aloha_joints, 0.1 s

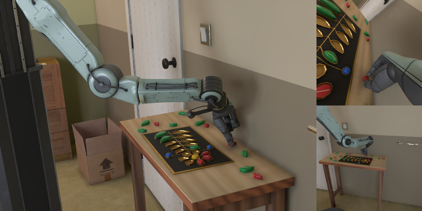R joints -29 30 60 39 -74 -103, 573 419 27, 30 17 -94, -50 87 0, 3, tips 19 41 149, 21 73 151, 8 53 84, -13 49 74. Torso joints 726. Base. Camera 1219 -773 575, -60 74 -29, 79 61 -7
[-0.510, 0.518, 1.054, 0.683, -1.298, -1.796, 0.02, 0.019, 0.041, 0.149, 0.021, 0.073, 0.151, 0.008, 0.053, 0.084, -0.013, 0.049, 0.074, 0.726, 0.000, 0.000, 0.000]

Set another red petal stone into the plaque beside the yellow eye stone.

[-0.507, 0.493, 1.164, 0.665, -1.352, -1.725, 0.00, 0.020, 0.050, 0.147, 0.023, 0.064, 0.148, 0.008, 0.053, 0.080, -0.013, 0.049, 0.071, 0.726, 0.000, 0.000, 0.000]
